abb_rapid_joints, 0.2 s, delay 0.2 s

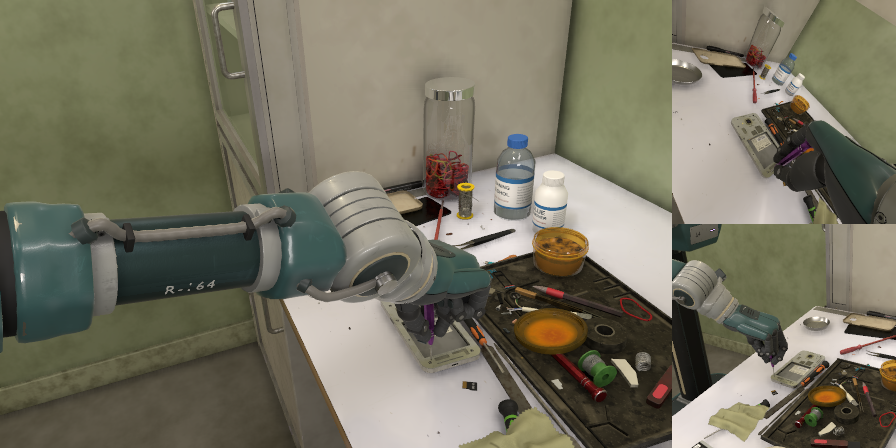R joints 93 68 -109 81 117 -34 -28, 612 -347 62, 7 12 -99, 88 45 12, 1, tips 15 40 124, 24 55 126, 6 56 126, -10 41 61, -21 40 55. Torso joints 588. Camera 398 -757 447, 26 83 -49, 94 -33 -8
MoveAbsJ [93.1,68.1,-108.9,81.4,117.3,-34.4,-28.2], vmax, fine, tool0;
g_MoveTo 0.6;
Set_thumb [15.1,40.0,124.3];
Set_index [23.8,55.1,125.8];
Set_middle [6.3,56.0,125.6];
Set_ring [-9.5,40.9,60.6];
Set_little [-21.4,40.5,55.4];
Set_torso [587.9];

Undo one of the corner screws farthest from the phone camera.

MoveAbsJ [103.3,68.9,-121.9,92.8,76.1,-27.7,30.0], vmax, fine, tool0;
g_MoveTo 0.0;
Set_thumb [15.3,44.6,122.9];
Set_index [23.1,52.4,124.8];
Set_middle [6.2,53.6,124.5];
Set_ring [-9.6,41.0,60.3];
Set_little [-21.2,40.5,55.4];
